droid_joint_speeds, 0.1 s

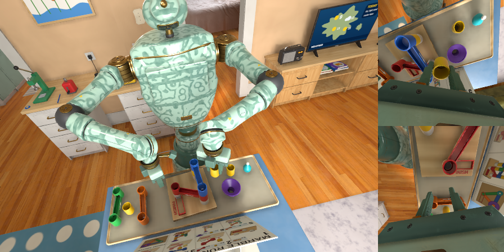R joints 93 37 -106 101 -120 88 -67, 457 -171 148, 1 0 -100, 96 28 1, 40. L joints 90 17 -94 83 118 -102 66, 491 54 185, 0 1 -100, 54 84 1, 36. Torso joints 409. Base. Camera 883 -35 814, -72 4 -69, 18 98 -13

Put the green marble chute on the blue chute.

[-0.19, 0.47, 0.13, 0.00, -0.08, -0.02, 1.00, 0.64, 0.08, -0.69, 0.01, -0.64, 0.15, -0.08, 0.08, 1.00, 0.000, 0.000, 0.000, 0.00]
